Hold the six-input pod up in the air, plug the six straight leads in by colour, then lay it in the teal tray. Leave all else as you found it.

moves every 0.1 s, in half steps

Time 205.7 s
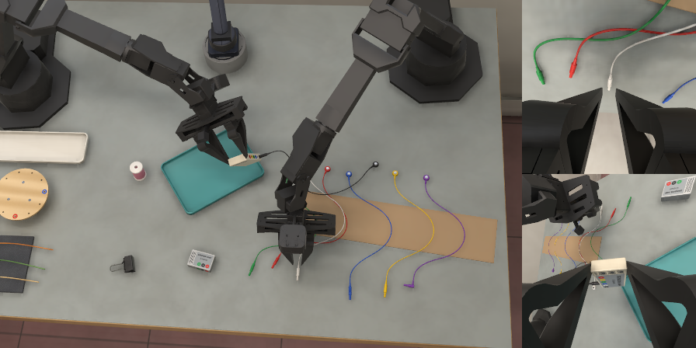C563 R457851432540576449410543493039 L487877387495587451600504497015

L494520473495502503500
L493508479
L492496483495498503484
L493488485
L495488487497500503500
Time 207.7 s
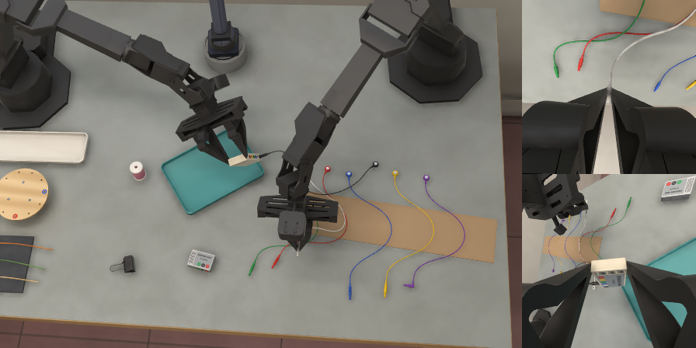C563 R457851432540576449410543493039 L487867391493589454600503492004

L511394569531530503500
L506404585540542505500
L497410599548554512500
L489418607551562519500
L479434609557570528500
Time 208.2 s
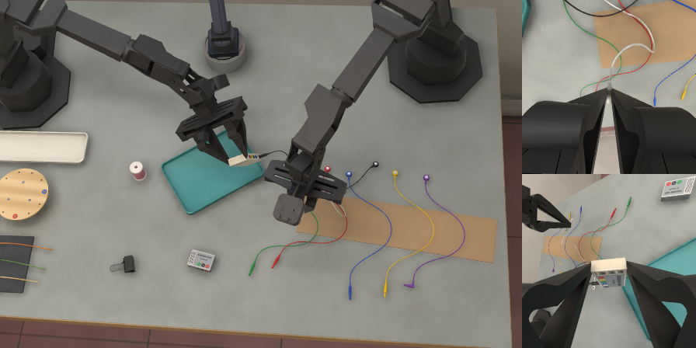C563 R457851432540576449410543493039 L489856410486599491593509463004

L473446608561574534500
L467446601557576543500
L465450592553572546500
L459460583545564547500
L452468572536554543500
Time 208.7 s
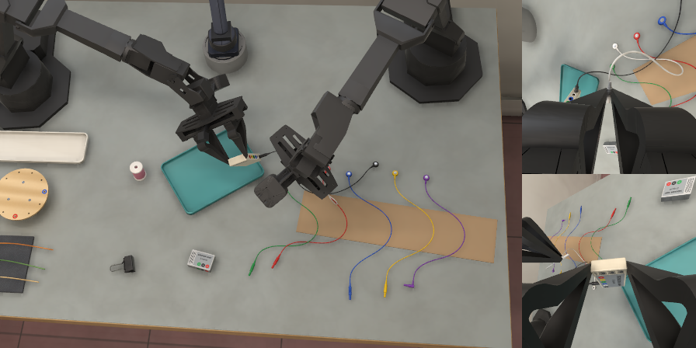C563 R457851432540576449410543493039 L484849431471587539558549435004

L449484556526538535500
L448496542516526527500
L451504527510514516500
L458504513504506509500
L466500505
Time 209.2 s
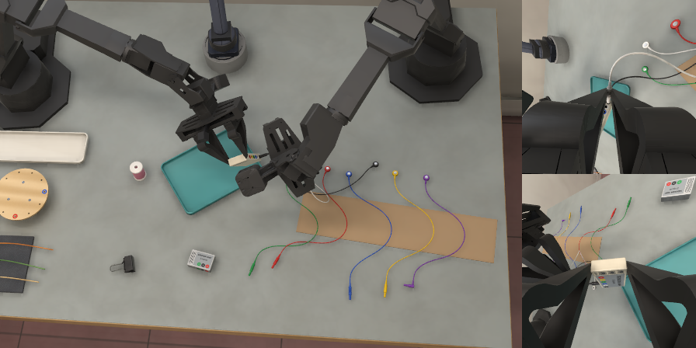C563 R457851432540576449410543493039 L476850439467576556537565434004

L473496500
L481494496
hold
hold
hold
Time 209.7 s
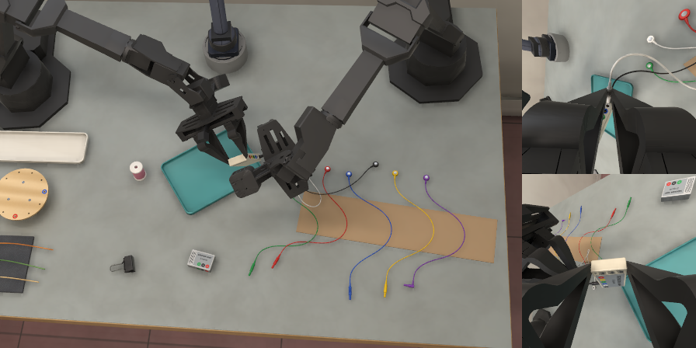C563 R457851432540576449410543493039 L474852439467575557537566435004

hold
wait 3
L496486499502508498500
L498488500506516489500
L502488502509522484500
L503488503508522482500
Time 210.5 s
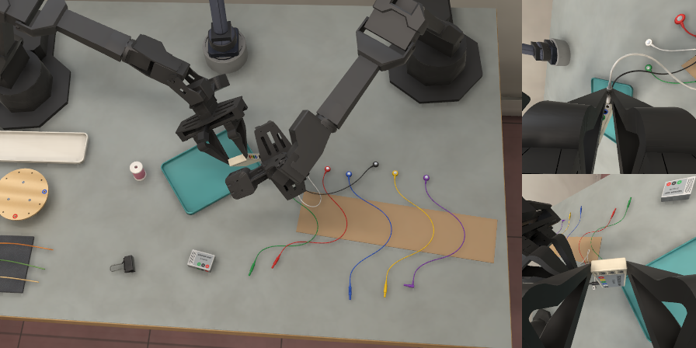C563 R457851432540576449410543493039 L474851439474575561537566435004

L498488502
L492490502
L488492501500504500500
L485492499
L487492499
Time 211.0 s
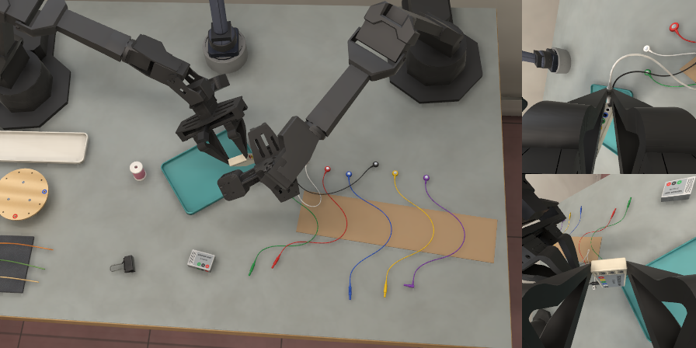C563 R457851432540576449410543493039 L474852440482574565537566434004

hold
hold
L494486499
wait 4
L488488501
L482490500
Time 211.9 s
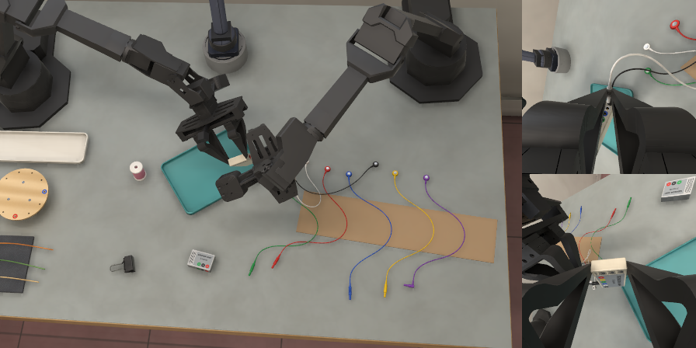C563 R457851432540576449410543493039 L473852440483574565537566434004

L478492501
L478492501
L480490500
L484490500
hold
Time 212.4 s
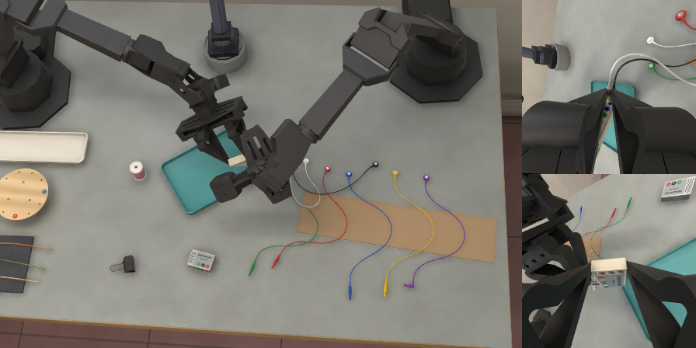C563 R457851432540576449410543493039 L470853440483574565537566434004

L489490498
L489488498
L489488498
L489488498
L490488500
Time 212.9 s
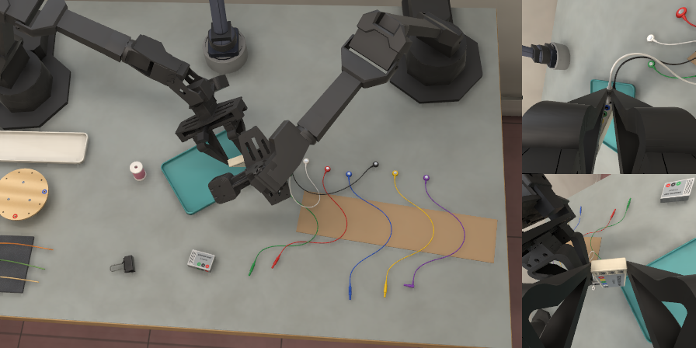C563 R457851431540576449410542493039 L469854439483574565537566434004

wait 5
L491490498
L493490495
L494492493497502505500
hold
hold
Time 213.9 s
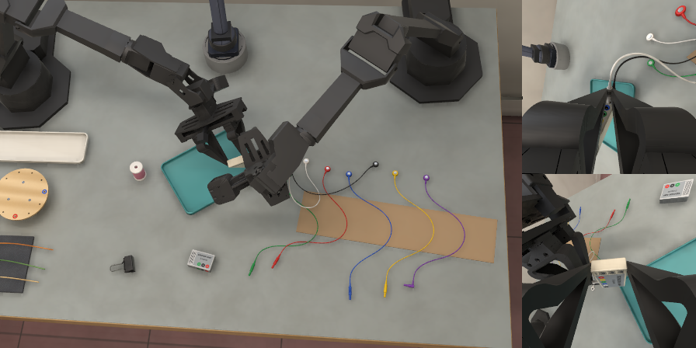C563 R456851431539577449409542493039 L469854439483574565536566434004

hold
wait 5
R509468502 L491490496497500505500
R509466504498498490500 L487492495
R511464506 L481494496
R514462509497498488500 L479494498
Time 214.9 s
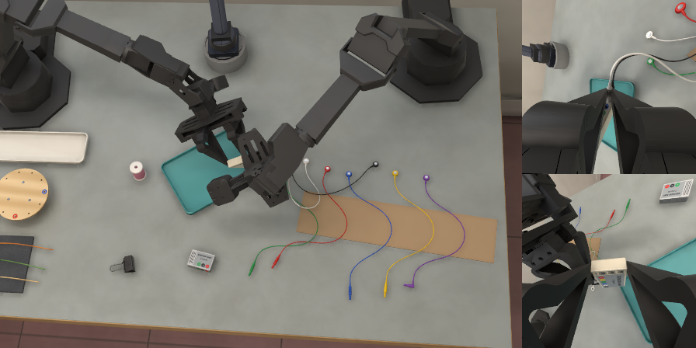C563 R456851431539577449409542493039 L468854438483574565536566434004

R517458513499498486500 L478494503499500504500
R522454518 L475494508499500506500
R525450521498498484500 L471496508
R528448523498498482500 L472496510
R528446525 L472494510
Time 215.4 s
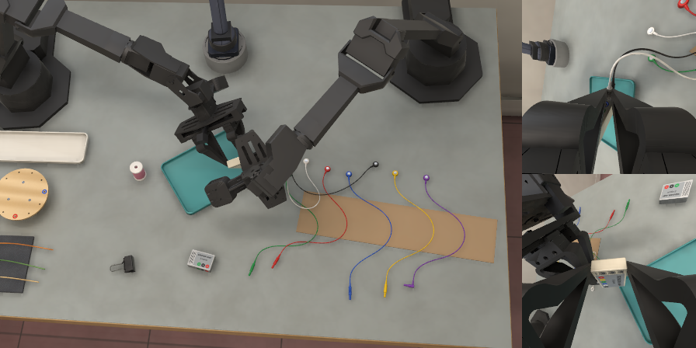C563 R456851431539577449409542493039 L467855438482574565536567435004

R527446521498496482500 L477492507
R522454516499496486500 L483486506
R515460511497498488500 L492478502495500505500
R510466506498498490500 L498468502493500506500
R507470503496498493500 L504458501491500506500
R507472503 L506454501
R504472501
